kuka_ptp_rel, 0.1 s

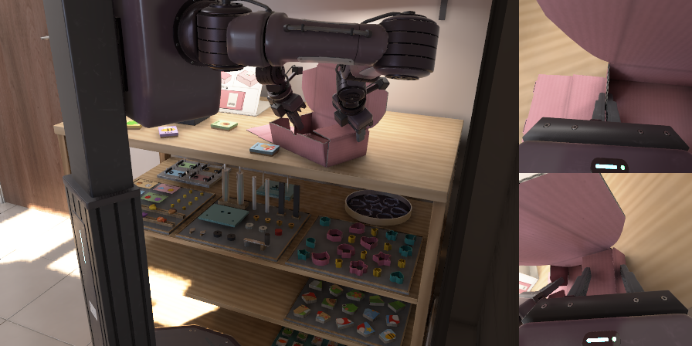R joints 90 55 -108 114 -32 -19 -33, 548 -104 84, 54 41 -74, -1 -87 -49, 54. L joints 102 30 -123 108 -53 -29 -16, 541 112 39, 53 1 -85, 1 -100 0, 2. Torso joints 731. Base. Camera -398 -963 506, 54 74 -40, 80 -59 0

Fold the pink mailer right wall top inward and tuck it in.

R: GRIP(53.9)
L: GRIP(0.0)
